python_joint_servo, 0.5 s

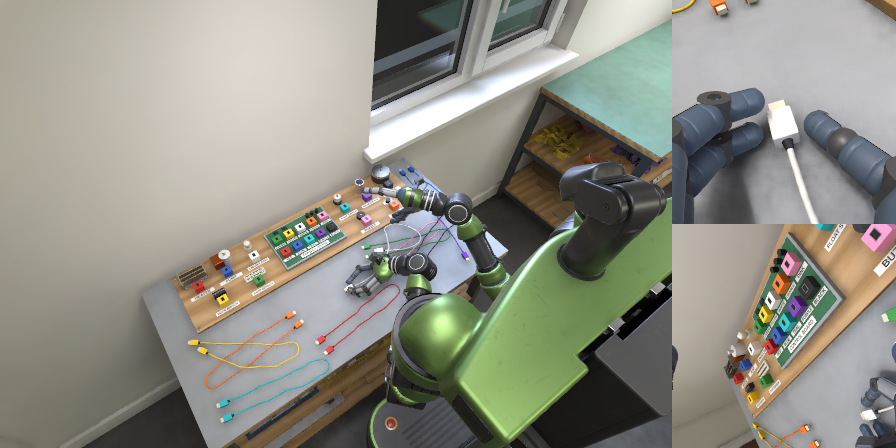R joints -7 -2 136 40 -49 143, 562 -70 1024, 69 37 -62, -44 -46 -77, 126, tips 0 -75 145, 12 74 146, -12 74 146. L joints -47 4 96 121 83 -10, 478 95 817, 24 87 -42, 90 -36 -24, 24, tips 0 21 146, 12 -20 146, -12 -20 146. Torso joints 537. Base. Camera -44 486 1995, 51 -33 -79, -56 -83 -2
right.servo_j([-0.116, -0.043, 2.367, 0.697, -0.860, 2.496])
right.gripper.move(0.126)
right.move_thumb(0.000, -0.075, 0.145)
right.move_index(0.012, 0.074, 0.146)
right.move_middle(-0.012, 0.074, 0.146)
left.servo_j([-0.813, 0.067, 1.677, 2.106, 1.448, -0.168])
left.gripper.move(0.024)
left.move_thumb(0.000, 0.021, 0.146)
left.move_index(0.012, -0.020, 0.146)
left.move_middle(-0.012, -0.020, 0.146)
torso.move(0.537)
base.move(0.000, 0.000, 0.000)

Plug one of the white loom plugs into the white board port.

right.move_middle(-0.012, 0.074, 0.147)
left.servo_j([-0.813, 0.066, 1.676, 2.108, 1.447, -0.166])
left.gripper.move(0.010)
left.move_thumb(0.000, 0.013, 0.146)
left.move_index(0.012, -0.012, 0.147)
left.move_middle(-0.012, -0.012, 0.147)
